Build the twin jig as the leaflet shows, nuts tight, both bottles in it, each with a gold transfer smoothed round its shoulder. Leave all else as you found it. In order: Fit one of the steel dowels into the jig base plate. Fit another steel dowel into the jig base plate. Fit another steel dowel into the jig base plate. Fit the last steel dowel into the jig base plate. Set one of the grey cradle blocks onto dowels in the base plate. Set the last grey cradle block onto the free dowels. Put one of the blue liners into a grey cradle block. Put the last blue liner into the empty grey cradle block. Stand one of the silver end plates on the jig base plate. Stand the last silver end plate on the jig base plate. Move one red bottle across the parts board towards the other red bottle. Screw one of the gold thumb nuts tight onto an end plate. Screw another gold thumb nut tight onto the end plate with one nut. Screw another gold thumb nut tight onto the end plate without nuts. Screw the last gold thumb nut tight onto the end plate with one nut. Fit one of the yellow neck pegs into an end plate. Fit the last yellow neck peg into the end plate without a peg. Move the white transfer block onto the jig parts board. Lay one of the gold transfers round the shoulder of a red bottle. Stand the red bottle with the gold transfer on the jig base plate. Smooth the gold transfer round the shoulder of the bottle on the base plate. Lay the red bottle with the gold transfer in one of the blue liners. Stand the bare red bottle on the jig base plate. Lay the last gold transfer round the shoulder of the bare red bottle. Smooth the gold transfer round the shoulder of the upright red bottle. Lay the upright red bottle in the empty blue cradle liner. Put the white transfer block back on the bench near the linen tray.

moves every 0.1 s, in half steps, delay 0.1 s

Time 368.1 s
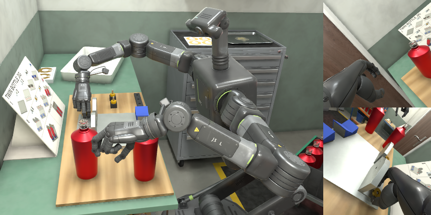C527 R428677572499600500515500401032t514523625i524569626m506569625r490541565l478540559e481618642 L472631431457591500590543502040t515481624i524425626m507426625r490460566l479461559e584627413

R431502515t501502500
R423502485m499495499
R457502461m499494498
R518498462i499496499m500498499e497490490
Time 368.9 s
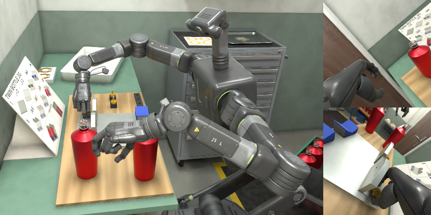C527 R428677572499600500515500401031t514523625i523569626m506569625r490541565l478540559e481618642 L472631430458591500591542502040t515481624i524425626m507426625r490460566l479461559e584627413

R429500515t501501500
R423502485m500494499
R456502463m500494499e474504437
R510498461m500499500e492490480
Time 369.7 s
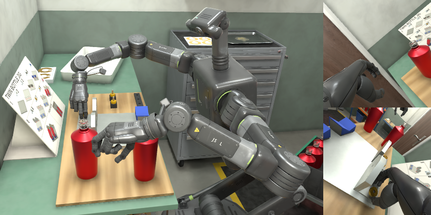C527 R424678569499600500516500401033t512521625i523569626m506569625r490541565l478540559e479619638 L471631431458591500591542502040t515481624i524425626m507426625r490460566l479461559e584627413

R495500509500478500500t505505499
R496500505500470500500t502502499
R499500502500460500500t500501500
R501498503500466500500t499500500
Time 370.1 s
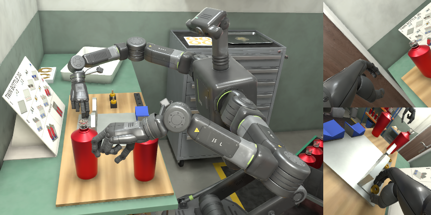C527 R423678570499600500537500407029t516525624i523569626m506569625r490541565l478540559e476622632 L471631430458591500591542502040t515481624i524425626m507426625r490460566l479461559e584627413

R502498501500482500500
R501498503t499500500
hold
hold
hold
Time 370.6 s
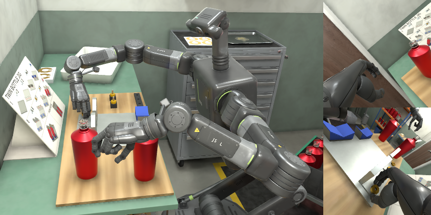C527 R423678570500600500545500410030t515525624i523569626m506569625r490541565l478540559e475622629 L471631430458591500591542502040t515481624i524425626m507426625r490460566l479461559e584627413

hold
R501498504
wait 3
Rt500505500i501494500m500495500
hold
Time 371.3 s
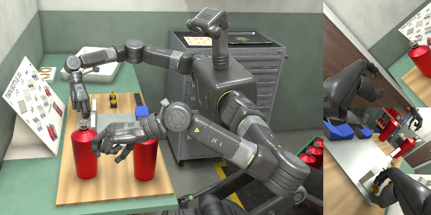C527 R423678571500600500544500410029t515525624i523569626m506569625r490541565l478540559e475622629 L471631430458591500591542502040t515481624i524425626m507426625r490460566l479461559e584627413

Rt500505500i500494500m500495500
Rt500499500i499499500m500495500
Rm500498500
Rt501516495i499490497m500494497r500500499l501500499
Rt503531488i498483494m499488494r500500497l501500497
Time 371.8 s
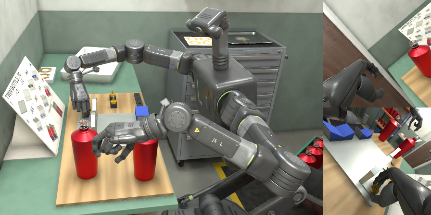C527 R423678571500600500544500410022t515527624i524564626m506563625r490541565l479540559e475622629 L471631430458591500591542502040t515481624i524425626m507426625r490460566l479461559e584627413

Rt503531489i498483494m499487494
Rt503529489r500500497l500500498
Ri497483494r500500497l500500498
Rl501501498
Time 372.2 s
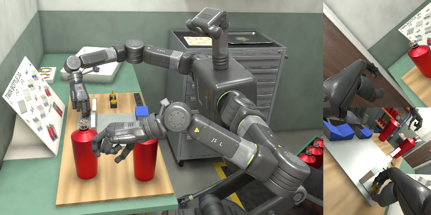C527 R423678571500600500544500410019t515529624i525563626m506562625r490541561l479540556e475622629 L471631430458591500591542502040t515481624i524425626m507426625r490460566l479461559e584627413

Rr500500497l501501498
hold
R502496501500514500500r500501497l500500498e505488510
R502496501500540500500
R502496501500562500500
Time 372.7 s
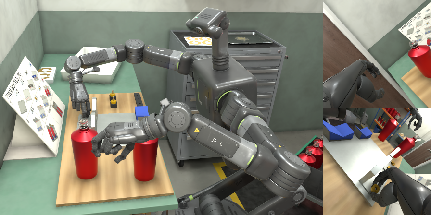C527 R423678571500600500537500407019t515529624i525563626m506562625r490541558l479541553e477620633 L471631430458591500591542502040t515481624i524425626m507426625r490460566l479461559e584627413

R501496503500572500500r499501498l500501499e529476560
R502496501497558501500
R500496500497530501500
hold
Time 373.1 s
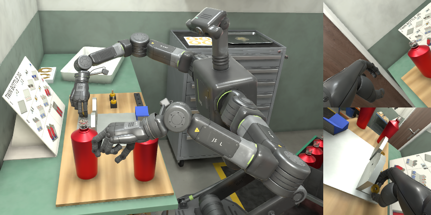C527 R423678571500600500495500400018t513529624i525563626m506563625r490542556l478541552e481617642 L471631430458591500591542502040t515481624i524425626m507426625r490460566l479461559e584627413

Rt506531488i496483494m500487494r500501500l500500499
Rt507534485i496481493m500485493
R500496500500512500500t508540481i496478491m500482491
R500496500500532500500
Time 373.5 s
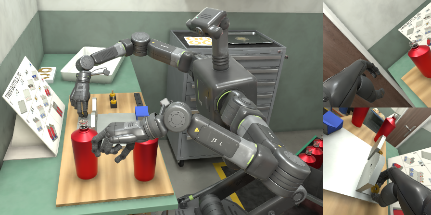C527 R423678571500600500493500400018t514529624i524563626m506562625r490543556l478541551e482616643 L471631430458591500591542502040t515481624i524425626m507426625r490460566l479461559e584627413

R502496501500534500500
R502496501499520502500t508537483i494481492m497484493
Rt509531487i494484494m497487494r500501499
Rt511535484i495482493m497485493
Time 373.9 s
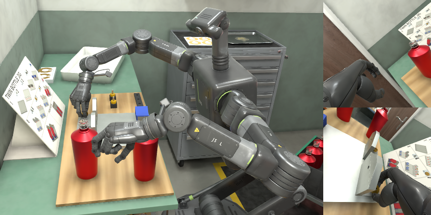C527 R424678571500600500475500403018t512529624i525562625m507563625r490543556l478541551e484614645 L471631430458591500591542502040t515481624i524425626m507426625r490460566l479461559e584627413

R499496502500500500500t511539481i496480491m499483492
R500496500500510500500t510540480i496478490m499483491e503486499
R500496500500528500500e506472500
R500496500500532500500t508540480m499484492
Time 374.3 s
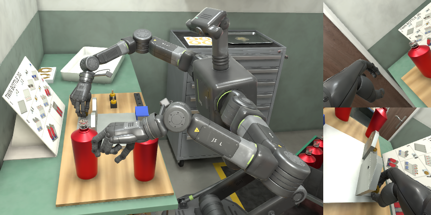C527 R424678571500600500470500405019t515529624i521563626m505562624r490544555l478541550e484611645 L471631430458591500591542502040t515481624i524425626m507426625r490460566l479461559e584627413

R499496502500520500500
hold
hold
hold
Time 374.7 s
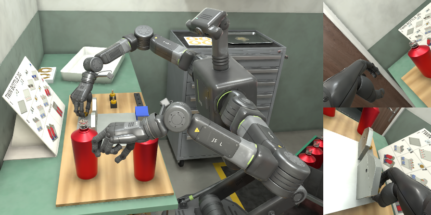C527 R424678571501600500459500409019t514529624i521563626m504562624r490544555l478541550e485610646 L471631430458591500591542502040t515481624i524425626m507426625r490460566l479461559e584628413

Rt504522493i500488496m501492497
R497494501t500499500i500499500m500499500
Ri500501500m500501500
R499494502499498502500t500499500i499502500m499502500
R501496503499482502500t500500499i499502500
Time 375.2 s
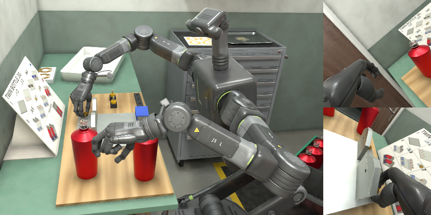C527 R423678571500600500459500409024t514525625i521565626m504563625r490544555l478541550e485610646 L471631430458591500591542502040t515481624i524425626m507426625r490460566l479461559e584628413

R501498503500462500500t500499500i499502500m500503500
R501500503500442500500t500496500i501504500m501505500r500498504l500499503e477538477
R501500503500432500500t501497500i502504500r500499503
R499498515500442500500t501499500i503501500m501503501r500498506l501498506
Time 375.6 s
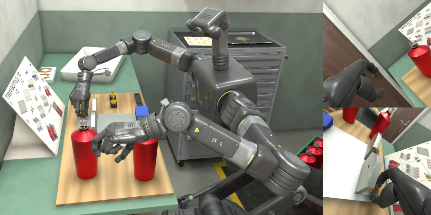C527 R423677571500600500496500400031t514522625i521569626m505568625r490542558l478541553e481617642 L471631430458591500591542502040t515481624i524425626m507426625r490460566l479461559e584627413

R493500525500460500500t501501500r500499504l501499503
R472498519500478500500t500502500m501501500r500500504
R456500503i500495499r500500502l500500502
R468500478i499491498r500500502e479502448
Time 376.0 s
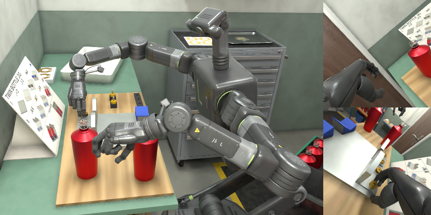C527 R418677573500600500515500401033t515524624i524574626m506569625r490541563l478539556e477621634 L471631430458591500591542502040t515481624i524425626m507426625r490460566l479461559e584627413

R501500458i499493498r500500502
R549496471i500499500r500500502l501500502
R582496502i500501500
R561496537r500499501e533486567
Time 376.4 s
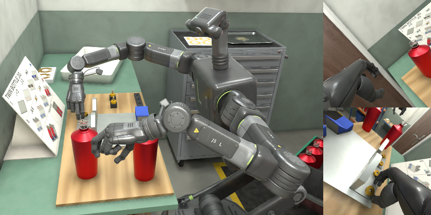C527 R424678568499600501514501401035t508519624i523568625m506569625r490541565l479539559e479619638 L471632430458591500591542502040t515481624i524425626m507426625r490460566l479461559e584627413

R519498547t508506500i500501500e517496534
R454498532e489512479
R418502502t501501500e465520428
R437502473m499491498
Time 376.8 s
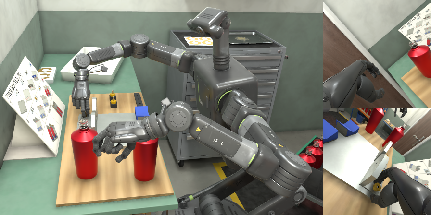C527 R420677573500600500515500401034t516525625i525576626m506572625r490540566l479539559e478620635 L472631430458591500591542502040t515481624i524425626m507426625r490460566l479461559e584627413

R485500458i499492499m500497500
R546498472i500498500
R582494504e532478569
R563494538e531486567
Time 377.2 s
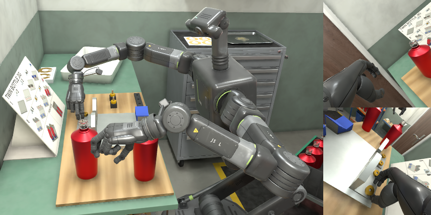C527 R424678569499600500514501401034t509520625i524569625m506569625r490540566l479539559e479618638 L471631430458591500591542502040t515481624i524425626m507426625r490460566l479461559e584627413

R521498548e519498537
R455500530e489512479
R419502500m500498499e463520427
R436504472m499491498e466514424
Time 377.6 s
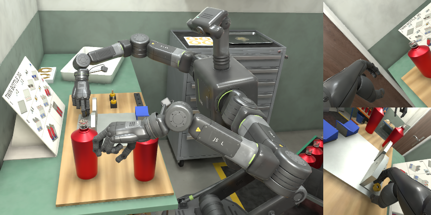C527 R420677573500600500515500401034t515524625i525575626m507571626r490540566l479539559e478620635 L472631430458591500591542502040t515481624i524425626m507426625r490460566l479461559e584627413

R481500459i498493499m500497499
R534496472
R561494497m500501500
R543496518499496502500i500501500
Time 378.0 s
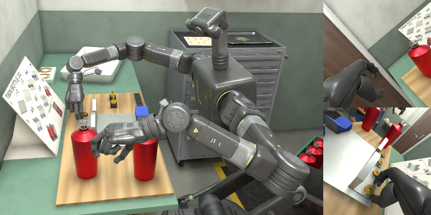C527 R422678568499600500514500401031t510522624i523569625m507569625r490540566l479539559e478619635 L471631430458591500591542502040t515481624i524425626m507426625r490460566l479461559e584627413

R516500521500490500500
R498500512500482500500t505505499
R495502507501474498500
R497502503501464498500t500501500
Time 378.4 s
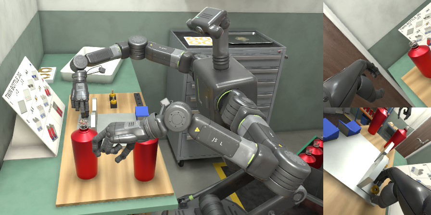C527 R424678571500600500527500404030t516525624i524570625m507569625r490540566l479539559e477620635 L471631430458591500591542502040t515481624i524425626m507426625r490460566l479461559e584627413

R499498502500460500500t499499500e483504453
R502498501500474500500
R503496503500490500500
hold
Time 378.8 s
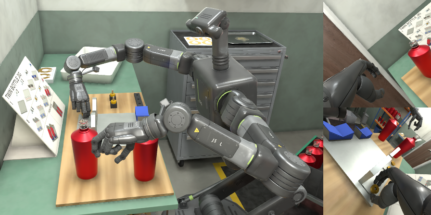C527 R423678570500600500545500410030t515524624i523570625m507569625r490540566l479539559e475621629 L471631430458591500591542502040t515481624i524425626m507426625r490460566l479461559e584627413

hold
Rt500502500i500497500m500497500
Rt500504500i500495500m500495500
Ri500495500m500495500
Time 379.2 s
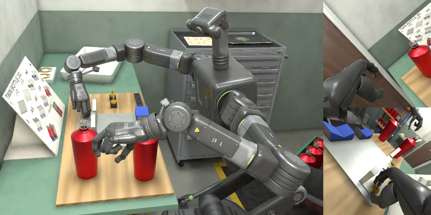C527 R423678571500600500545500410026t515526624i524567625m507567625r490540566l479539559e475621629 L471631430458591500591542502040t515481624i524425626m507426625r490460566l479461559e584627413

Rt500504500i500495500m500495500
Rt500499500i500499500m500495500
Rt501514496i499493497m499494497r500500499l500500499
Rt503529489i498486495m499488494r500500497l500500497
Rt503532488i498485495m499487493
Rt503528490i498486496m500488495r500500497l501500497
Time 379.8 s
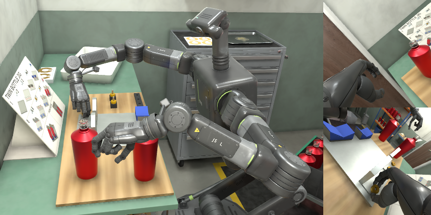C527 R423678571500600500545500410020t515529624i524564625m506563625r490540564l479539557e475621629 L471631430458591500591542502040t515481624i524425626m507426625r490460566l479461559e584627413

Rr500500497
Rm500487494l501501498
Rt504528489i498485495m499487494r500500497l500501498
hold
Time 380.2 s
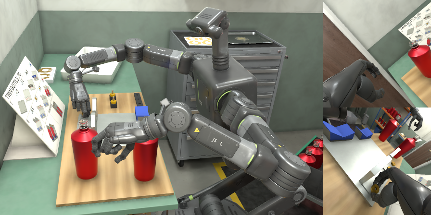C527 R423678571500600500544500410020t515529624i524564625m507563625r490540560l479540554e475621629 L471631430458591500591542502040t515481624i524425626m507426625r490460566l479461559e584627413

R501498503500504500500t504530488m499486493r500501497l500500498
R501498503500526500500i496484494l500501498
R501498503499552502500t505531487m499485493
R501498503499570502500t506535484i496482493m499484492r499501498l500501499
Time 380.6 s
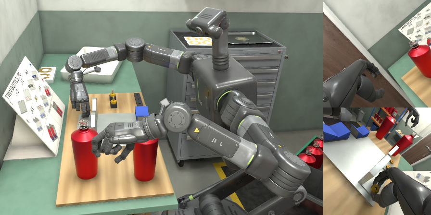C527 R423678571500600501527501404018t513530624i524564625m506562624r490541557l479541552e477620634 L471631430458591500591542502040t515481624i524425626m507426625r490460566l479461559e584627413

R502498501498570499500t508538482i497479492m499483492l500501499e530472553
R502496501498544499500t511537482r500501499
R502496501500518500500r500501499
Rt515536483
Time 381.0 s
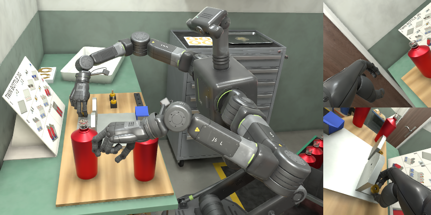C527 R423678571500600500494500400014t508532622i526563625m504560624r490542556l478542551e481616642 L471631430458591500591542502040t515481624i524425626m507426625r490460566l479461559e584627413

Rt516535483i494479491
Rt513528489i495484494m501489495
Rt504510497i498494498m501496498
Rt499500500i501500500m500501500
R504494501t500499500i501501500m499501500
R502490501t500499500i500502500m499501500
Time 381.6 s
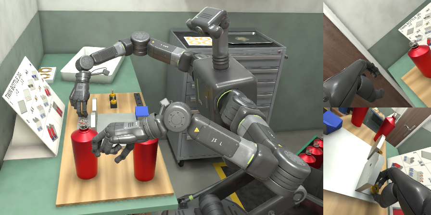C527 R423678571500600500494500400018t507530623i527564625m504561624r490543556l478542551e481616642 L471631430458591500591542502040t515481624i524425626m507426625r490460566l479461559e584627413

R502480501t501499500i500502500m500502500
R502468501t502495500i499505500m500506500r500499502l500499501
R502466501t505490501i499509500m501512501
R501468503t505491501i498508500m502509501r500498506l501498505
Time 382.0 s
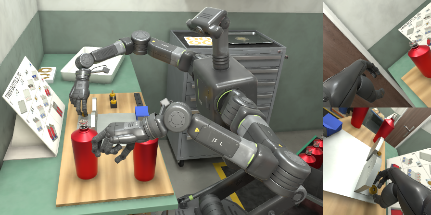C527 R423674571500600500494500400026t508526623i526568625m504566624r490542557l478541551e482614642 L471631430458591500591542502040t515481624i524425626m507426625r490460566l479461559e584627413

R501480503t505495501m502506501r500499504l500499503
Ri498501500l501499506
Rr500500502
Rt501500500l501499504
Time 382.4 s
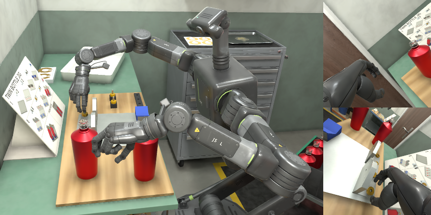C527 R423670571500600500494500400040t514519624i524574625m506574625r490541561l479540557e482613642 L471631430458591500591542502040t515481624i524425626m507426625r490460566l479461559e584627413

R502496501t501502500m500499500r500500504
R502476501499496502500t501501500i500499500r500500502
R503452503499492502500r500500502
R504424508500486500500e502474490
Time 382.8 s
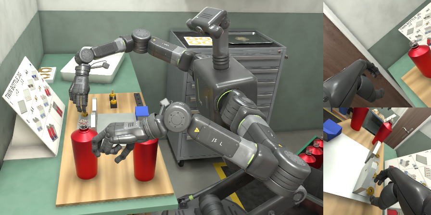C527 R423668571499600500496500400039t515520624i524574625m506573625r490540565l479539560e482612642 L471631430458591500591542502040t515481624i524425626m507426625r490460566l479461559e584627413

R506412519500478500500r500500501e499468485
R515430548500472500500e509480505
R524458581500468500500e516494527
R529482602501468498500
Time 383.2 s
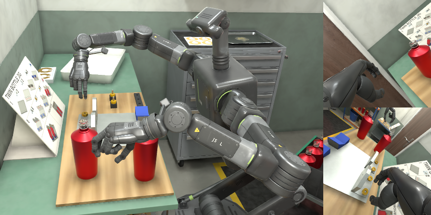C527 R425653577499600500512500401038t515520624i524573625m506573625r490540566l479539560e484608644 L471631430458591500591542502040t515481624i524425626m507426625r490460566l479461559e584627413

R529494606501470498500
R532500605500468500500
R534502600500468500500e524510539
R537510579501466498500e518506526
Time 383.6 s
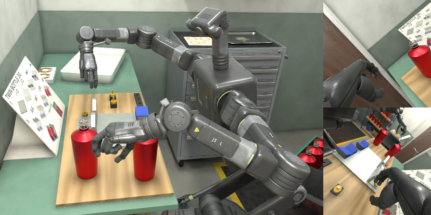C527 R431651599499600500535500406038t515520624i524573625m506573625r490540566l479539560e490610653 L471631430458591500591542502040t515481624i524425626m507426625r490460566l479461559e584627413

R538518552501464498500
R540526525500462500500
R542532507502462501500
R543532499503464499500
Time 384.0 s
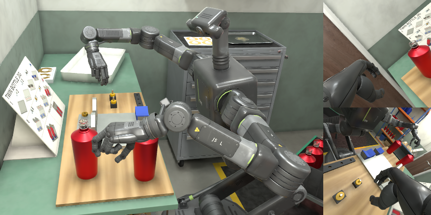C527 R439656608499600499559500419038t515520624i524573625m506573625r490540566l479539560e492613656 L471631430458591500591542502040t515481624i524425626m507426625r490460566l479461559e584627413

R544532497501464498500
R542530496500466500500
R537530497500468500500e501502503
R526528499500478500500e501506503
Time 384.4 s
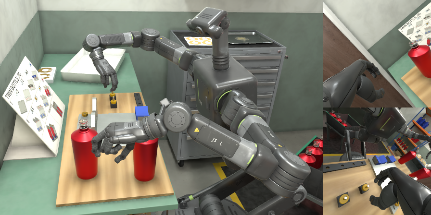C527 R448663608500600500578500437038t515520624i524573625m506573625r490540566l479539560e493615658 L471631430458591500591542502040t515481624i524425626m507426625r490460566l479461559e584627413

R515526499500488500500e499510502
R506518500e498504499
R504508501498498499500e498504499
Re498502499
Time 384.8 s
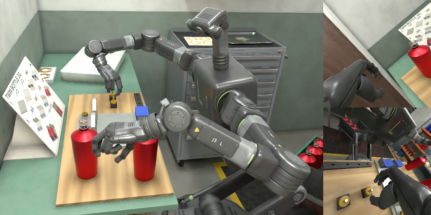C527 R451668607500600500583500444038t515520624i524573625m506573625r490540566l479539560e493616658 L471631430458591500591542502040t515481624i524425626m507426625r490460566l479461559e584627413

R501500503
hold
R502498501
hold
hold
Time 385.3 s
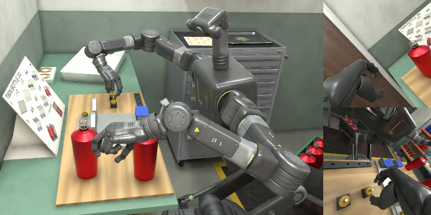C527 R451668607500600499583500444038t515520624i524573625m506573625r490540566l479539560e493616658 L471631430458591500591542502040t515481624i524425626m507426625r490460566l479461559e584627413

hold
R502514501502500501500
R502530501
R502536501
R502532501
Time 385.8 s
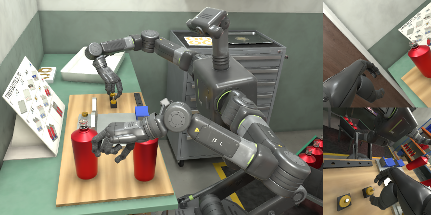C527 R451672607500600500583500444038t515520624i524573625m506573625r490540566l479539560e492618658 L471631430458591500591542502040t515481624i524425626m507426625r490460566l479461559e584627413

R502528501
R502524501
R501514503
hold
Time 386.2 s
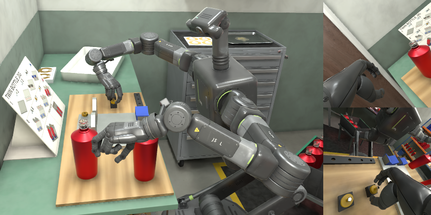C527 R451678607500600500583500444038t515520624i524573625m506573625r490540566l479539560e492621658 L471631430458591500591542502040t515481624i524425626m507426625r490460566l479461559e584627413

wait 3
R502498501
R503498499
hold
hold
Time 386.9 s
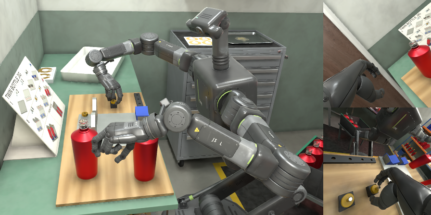C527 R451679607500600500583500444038t515520624i524573625m506573625r490540566l479539560e492621658 L471631430458591500591542502040t515481624i524425626m507426625r490460566l479461559e584627413

hold
Rt500504500i500495500m500495500
hold
Rt500504500i500495500m500495500
Rt500504500i500495500m500495500
Rt500504500i500495500m500495500
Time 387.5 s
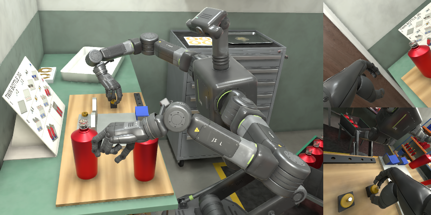C527 R451679607500600500583500444029t515524624i524568625m506568626r490540566l479539560e492621658 L471631430458591500591542502040t515481624i524425626m507426625r490460566l479461559e584627413

Rt500504500i500495500m500495500
Rt500504500i500495500m500495500
Rt500499500i500499500m500495500
Rt500501500i500498500m500499500
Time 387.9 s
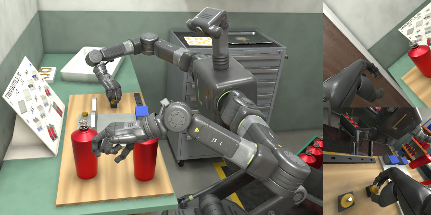C527 R451679607500600500583500444021t515527625i524563626m506562626r490540566l479539560e492621658 L471631430458591500591542502040t515481624i524425626m507426625r490460566l479461559e584627413

Rt501511497i499494498m500496497r500500499l500500499
Rt502519495i498491497m500493496r500500497l500500497
Rt502519494i498491497m500492496l501500497
Rt501519494i499490497m500492497r500500497
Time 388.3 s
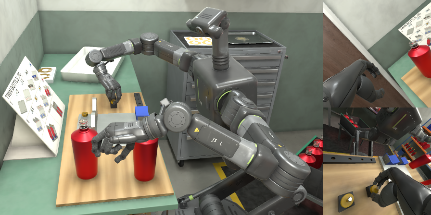C527 R451679607500600500583500444018t515529624i523562626m506561625r490540563l479539557e492621658 L471631430458591500591542502040t515481624i524425626m507426625r490460566l479461559e584627413

Rr500500497l501501497
Rt501519494i498489496
Rt502519494m500491496r500500497l500500498
Rt502520494m499490496r500501497l500500498
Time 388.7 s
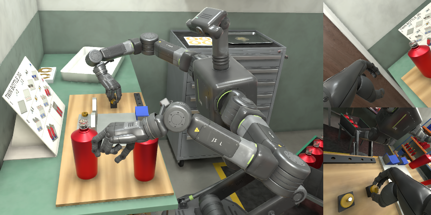C527 R451679607500600500583500444018t515529624i524562625m506561625r490540560l479540554e492621658 L471631430458591500591542502040t515481624i524425626m507426625r490460566l479461559e584627413

R502488501t503521493i498489496l500500498
R502468501i498488496r500501498l500501498e501484498
R505458487501500504500t503522493r499501498e503478499
R509460463499502515500l500501499e506478502
